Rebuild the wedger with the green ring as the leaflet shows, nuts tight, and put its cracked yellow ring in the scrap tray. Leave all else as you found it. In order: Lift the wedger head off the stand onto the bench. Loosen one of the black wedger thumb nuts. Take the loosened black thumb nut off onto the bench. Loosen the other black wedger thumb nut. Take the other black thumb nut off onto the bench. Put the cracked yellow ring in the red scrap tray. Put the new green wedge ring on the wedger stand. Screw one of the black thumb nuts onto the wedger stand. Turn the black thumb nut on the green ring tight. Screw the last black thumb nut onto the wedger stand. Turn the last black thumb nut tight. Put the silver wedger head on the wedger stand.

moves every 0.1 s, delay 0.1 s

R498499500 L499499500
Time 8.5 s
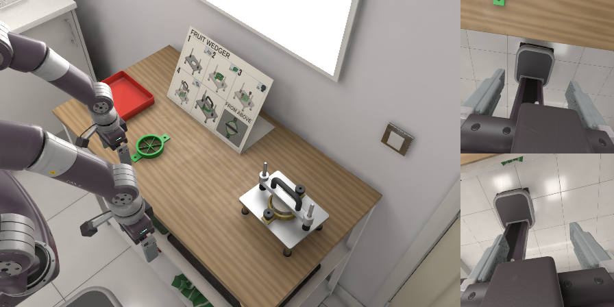C551 R446728370499600500565501424094e399621357 L415751453499600500565501424094e373640440

R498496500 L499496500
R499489500e499491500 L498489500e499490500
R499481500e500482500 L498481500e500482500
R498476500e500477500 L499476500e500477500
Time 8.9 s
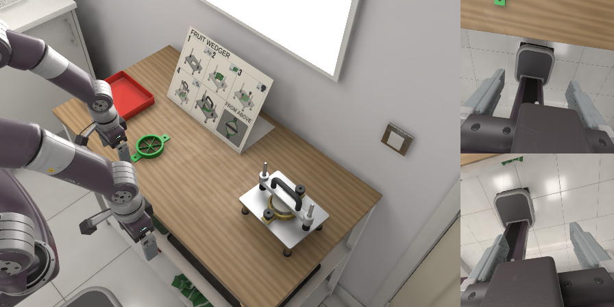C551 R446723371499600500565501424094e398617357 L415747453499600500565501424094e372636440

R498476499e499477500 L498476499e499477500
R498478499e501478500 L498479499e500479500
R498485500e503482501 L499485500e502484501
R499494500
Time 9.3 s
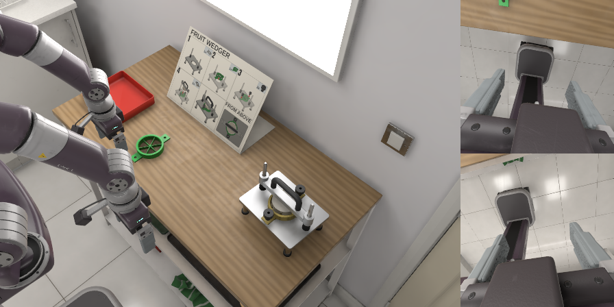C551 R445715370499600500565501424094e399608357 L415738453499600500565501424094e373628440

hold
R499499500
hold
hold
L498499499 B501499500
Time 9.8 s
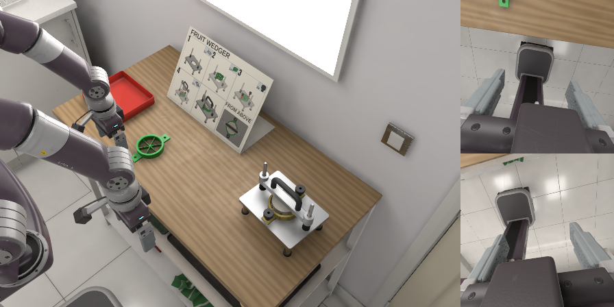C551 R446715371499600500565501424094e399608358 L415738453499600500565501424094e373627440

B507493501
B515484503
B524474504
B532466505
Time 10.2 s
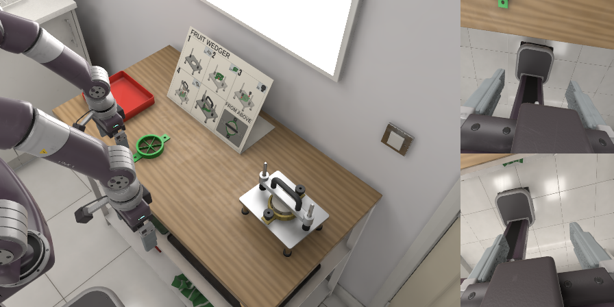C551 R449714371500600500565500424094e407608357 L419738453500600500566500425094e380627439

B538460506
B543455507
B545453507
B546452507
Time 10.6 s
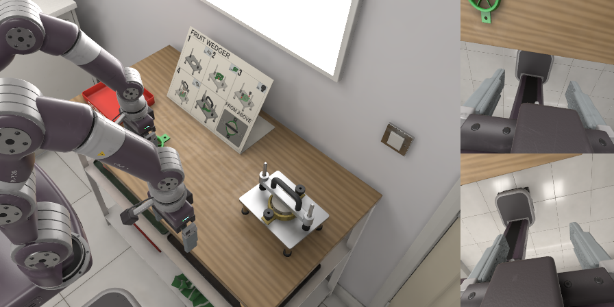C551 R479715370499600500567501426094e432608356 L447738452499600500567501426094e404627438

B543454507
B539458507
B534464506
B527472504
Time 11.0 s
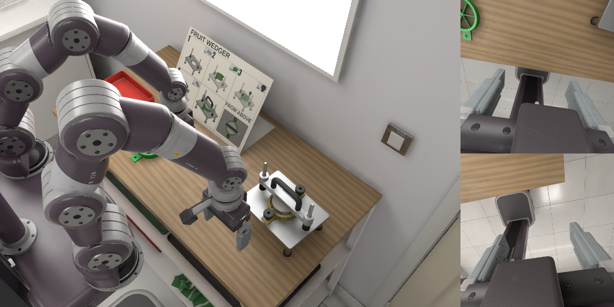C551 R502715370499600500568501427094e457608355 L468738451499600500569501427094e427627436

B518481503
B509490501
hold
hold
